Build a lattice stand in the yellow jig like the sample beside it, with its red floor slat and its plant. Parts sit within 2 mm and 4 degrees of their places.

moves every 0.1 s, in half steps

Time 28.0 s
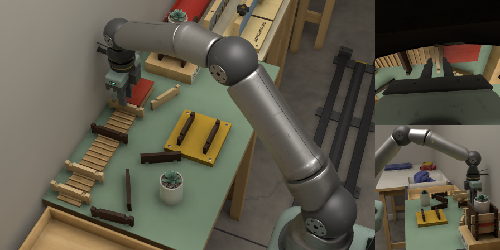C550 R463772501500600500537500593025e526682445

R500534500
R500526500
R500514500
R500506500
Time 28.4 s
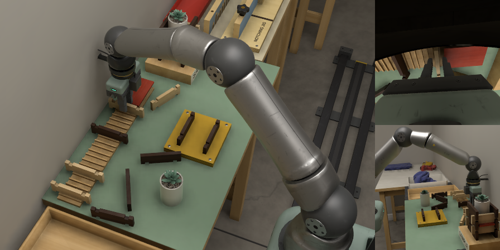C550 R463778501500600500537500593025e525684446

hold
R500500500500500500476
hold
hold
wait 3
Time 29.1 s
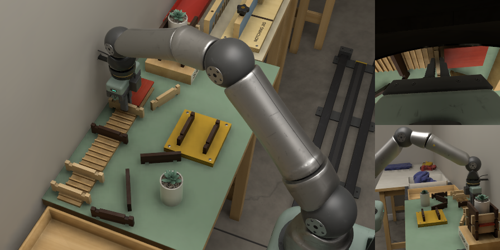C550 R463778501500600500537500593009e525684446

hold
hold
R500498500
R500484500
R502464499
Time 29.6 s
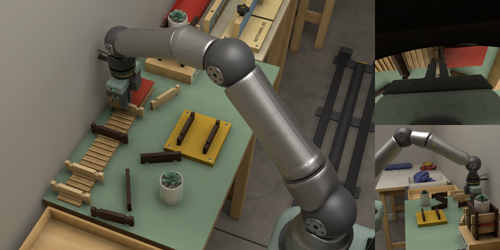C550 R463778501500600500537500593009e525683445

R510442494
R524430485
R549446468
R571472454
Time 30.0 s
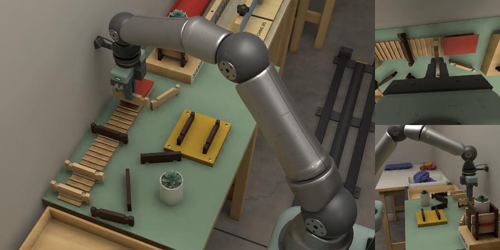C550 R469764497500600500537500593009e532675440

R582490448
R583496447
R582500445
R581500446
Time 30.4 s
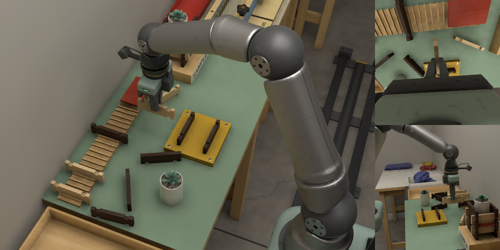C550 R485763487500600500537500593009e546663430

R582500448
R580502449
R571506454
R558510463499498498500
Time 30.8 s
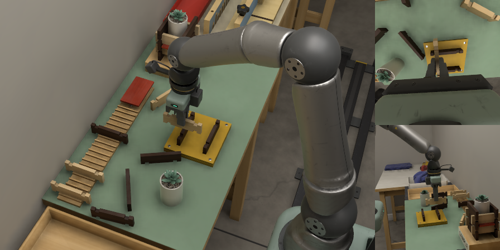C550 R504764474500600500537500593009e558656420

R539514475
R524516485500500500500
R510514494
R503510497
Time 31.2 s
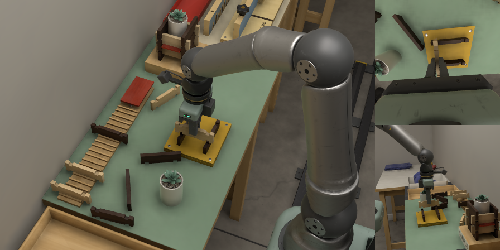C550 R510767470500600500536500593009e561654418

R498508501
R498506501
hold
R500502500
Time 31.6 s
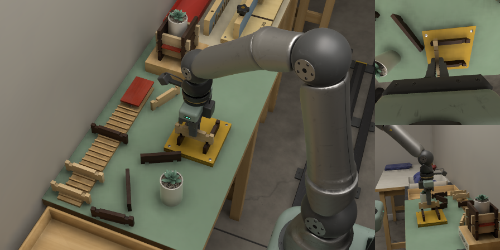C550 R510768470500600500536500593009e561655419

R500502500
hold
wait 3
R500502500
R500504500
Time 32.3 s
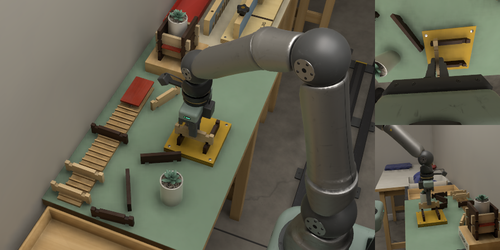C550 R510769470500600500536500593009e561655419

R498506501500502500500
R498508501
R500510500
R500510500
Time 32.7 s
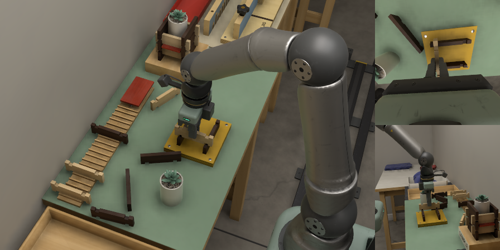C550 R510770470500600500537500593009e560655420

R500508500
R500508500
R500510500
R500510500
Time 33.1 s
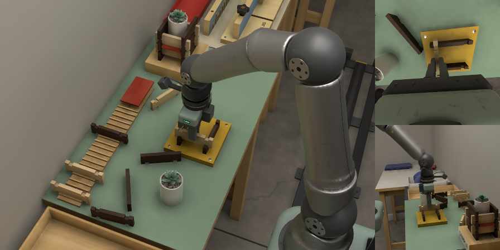C550 R510772470500600500537500593009e559656421

R500508500
hold
R500500500
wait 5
R500500500500500500516
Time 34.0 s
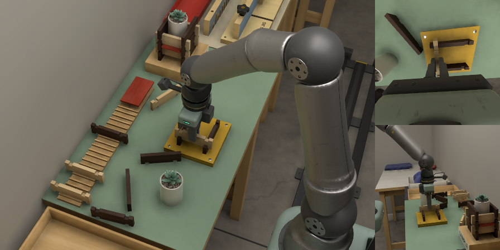C550 R510773470500600500537500593009e558656421

hold
hold
hold
hold
R500488500
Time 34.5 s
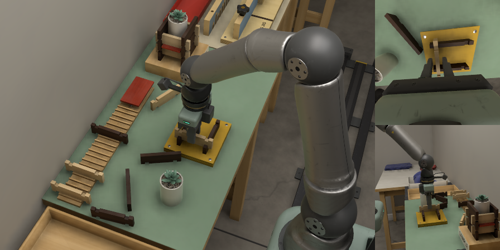C550 R510773470500600500537500593025e558656421

R500470503500496500500
R490466525500480500500
R475474553500460500500
R465486573499446498500
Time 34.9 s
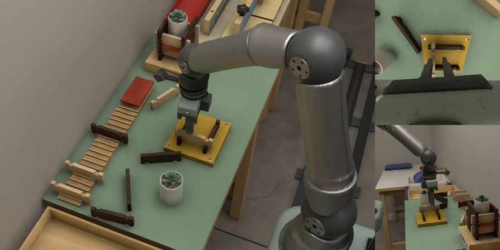C550 R507767476500600500522500598025e558656422

R463494580500440500500
R461500581500440500500
R463502582500440500500
R461504581501440502500
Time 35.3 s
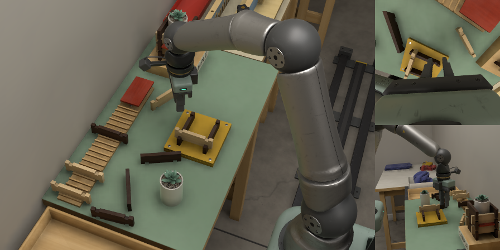C550 R499766494500600499476501597025e551663435

R463506580501442502500
R466510571500446500500
R471516562500452500500
R480518544501466502500
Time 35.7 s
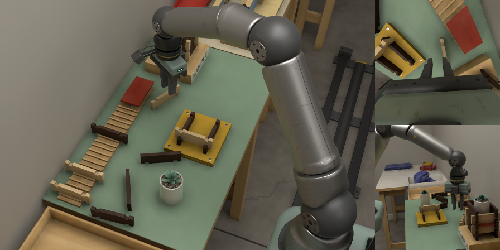C550 R492768510500600499439501579025e546672448

R487520527501480502500
R493516514501490502500
R498512504
hold
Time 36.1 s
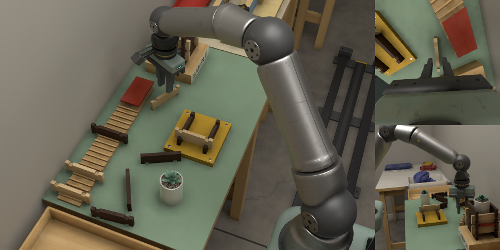C550 R490772514500600500432500573025e544675452

hold
hold
hold
hold
R500514500
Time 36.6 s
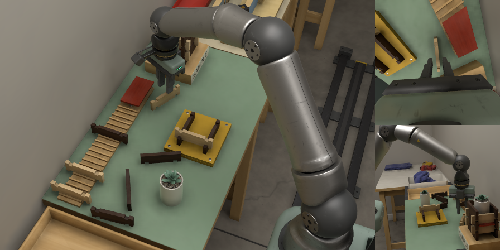C550 R490772514499600500432500573025e544675452

R499528498
R499538498
R500538500
R500528503
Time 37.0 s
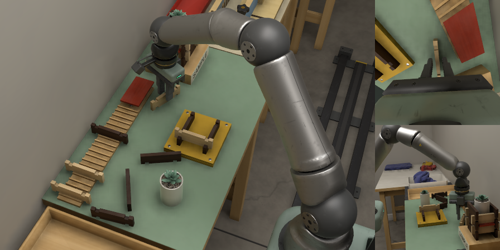C550 R490780514500600500432500573025e543677454

R500518500500500500476
hold
R500502500
hold
R500498500
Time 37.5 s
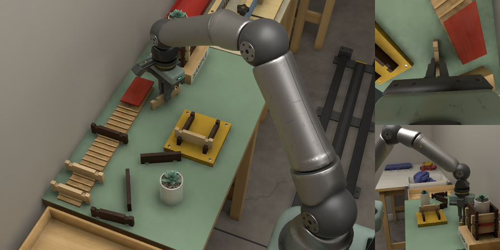C550 R490781514500600500432500573009e542678455

R500486500500504500500
R502466499500510500500
R509448489500528500500
R520438480500546500500
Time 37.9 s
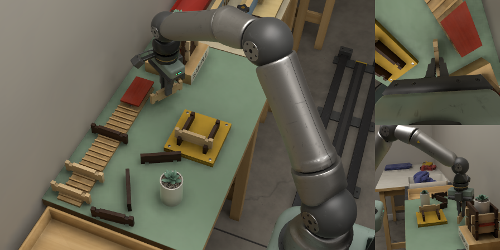C550 R491773512499600500444500583009e544675451

R535444467500554500500
R546458455499556498500
R553474449499558498500
R558486445499558498500
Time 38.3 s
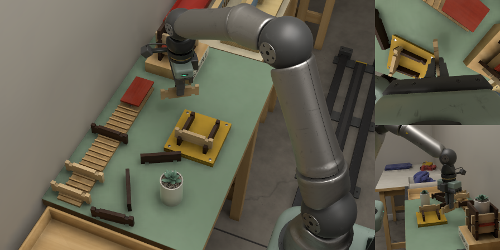C550 R502765502500600500484500599009e550665440

R559494443500558500500
R558500445500558500500
R550506451499552498500
R543510461499542498500
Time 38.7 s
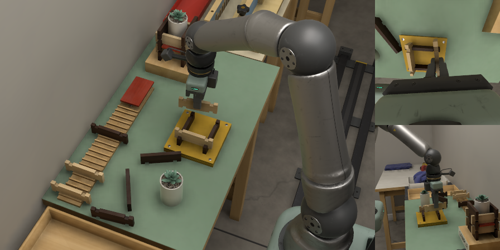C550 R513765491500600500526500597009e557658429

R529514472500530500500
R517516483500518500500
R508514493499508498500
R502510499
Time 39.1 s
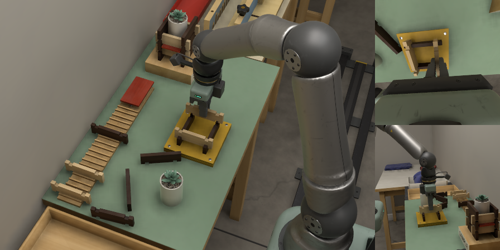C550 R517768488500600500537500593009e558657426

R500508500500500500500
R500506500
R500504500
R500504500
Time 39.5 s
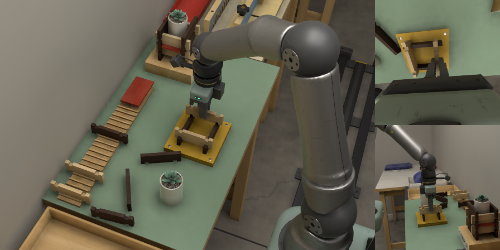C550 R517770488500600500537500593009e558657427

hold
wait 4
R498500501
hold
R498502501
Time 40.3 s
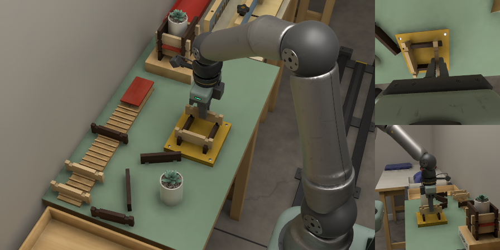C550 R517770488500600500537500593009e558658427

R500504500
R500506500
R500506500
R500508500
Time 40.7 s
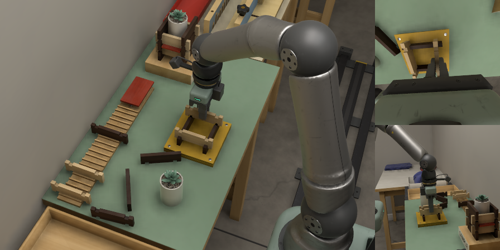C550 R517771488500600500537500593009e557658428

R500510500
R500510500
R500508500
R500508500
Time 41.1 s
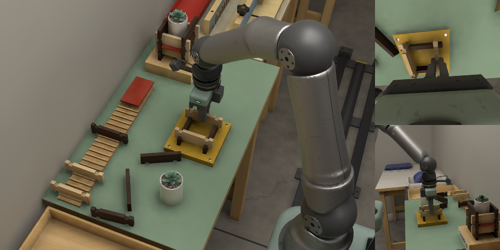C550 R517773488500600500537500593009e556658429

R500508500
R500506500
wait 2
R500500500
hold
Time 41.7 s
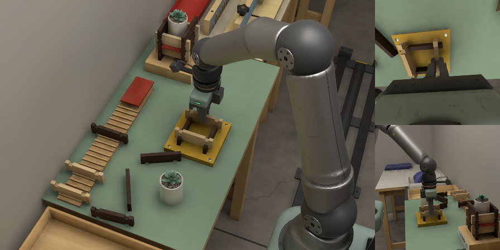C550 R517774488500600500537500593009e556659429

hold
hold
R500500500500500500516
hold
hold
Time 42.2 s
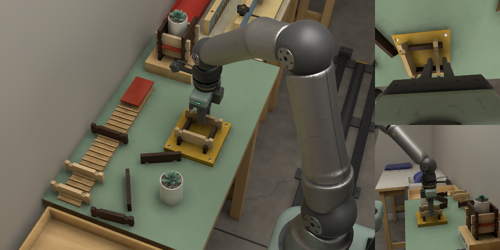C550 R517774488500600500537500593025e556659429

hold
R500494500
R500478500
R491466505500508500540
R470464518500528500540
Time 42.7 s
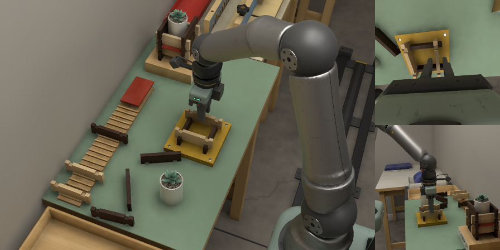C550 R516770488500600500539500592039e557658428

R452474531500546500533
R442488537500556500500
R436496539500558500500
R433500542500560500500
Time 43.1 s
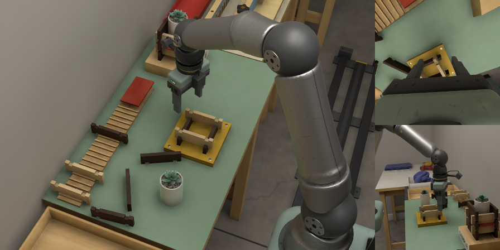C550 R504766496500600500572500570072e549662432

R436500542500560500500
R437502541501560502500
R436502542501560502500
R435502541500560500500
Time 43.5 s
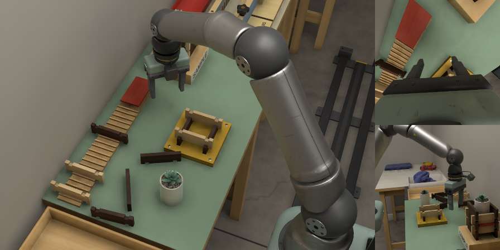C550 R489766505500600500595500530072e537670438

R436504539500558500500
R437508541501558502500
R440516538501556502500
R451522532501550502500
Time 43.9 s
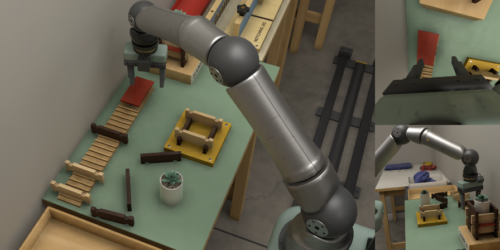C550 R476768514500600500599500486072e525682443

R463524524501540502500
R475520517500526500500
R487518509500514500500
R495512504
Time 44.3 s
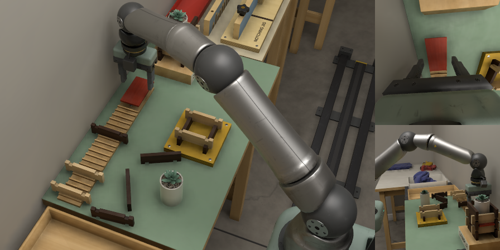C550 R470773518500600500593500464072e520690447

R498506501501502502500
hold
hold
hold
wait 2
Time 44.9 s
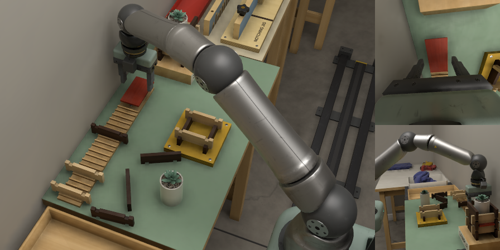C550 R469774518500600500593500463072e520690447

R502512499
R502524499
R499530498
R500530500
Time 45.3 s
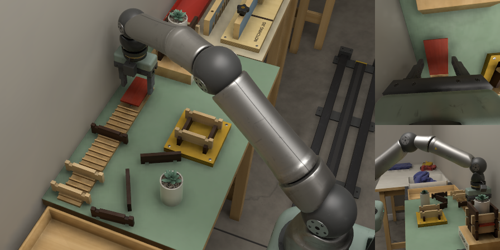C550 R469777518500600500593500463072e519691447

R502524499
R500516500
hold
hold
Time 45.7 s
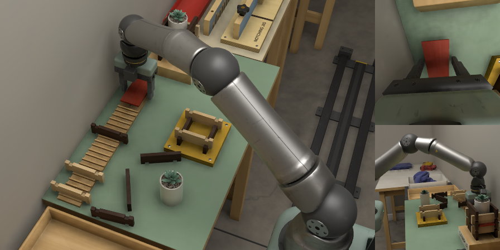C550 R469782517500600500593500463072e519692448

R500498500500500500460
R500500500499500498460
R500500500499500498460
R500500500500500500490
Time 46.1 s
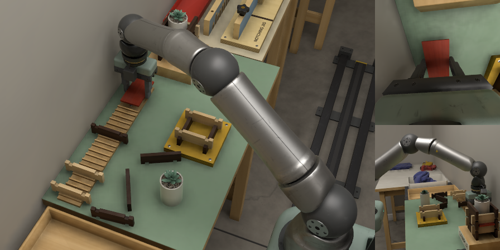C550 R469781517500600500593500463057e518692448

R500498500500500500490
R500484500500500500490
R504464499
R514440488
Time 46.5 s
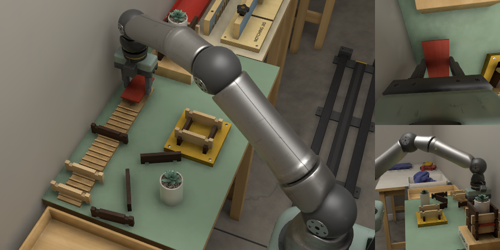C550 R470776517500600500593500463057e519691447

R529430475
R548440458
R562460444
R570476437
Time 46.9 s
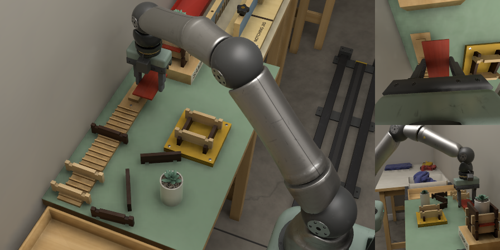C550 R481764507500600500593500464057e528677438

R574488436
R576496435
R574500433
R574502433
